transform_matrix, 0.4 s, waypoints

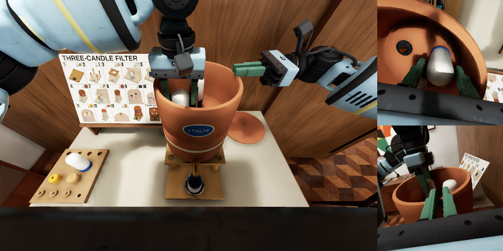R 510 -136 387, -2 100 -5, 100 2 0, 12. L 450 23 337, 1 0 -100, 5 100 0, 58. Base. Head 0 51. Camera 175 0 558, 63 0 -78, 0 -100 0
right matrix: -0.005 1.000 -0.024 0.510 0.052 0.024 0.998 -0.136 0.999 0.003 -0.052 0.387; gripper: 0.012
left matrix: -0.999 0.050 0.006 0.450 0.050 0.999 0.000 0.023 -0.006 0.000 -1.000 0.337; gripper: 0.058
base: 0.000 0.000 0.000
head: 0.002 0.888

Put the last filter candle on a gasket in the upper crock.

right matrix: 0.000 1.000 -0.024 0.511 0.063 0.024 0.998 -0.136 0.998 -0.002 -0.063 0.384
left matrix: -0.999 0.051 0.005 0.450 0.051 0.999 0.000 0.023 -0.005 0.000 -1.000 0.367; gripper: 0.062
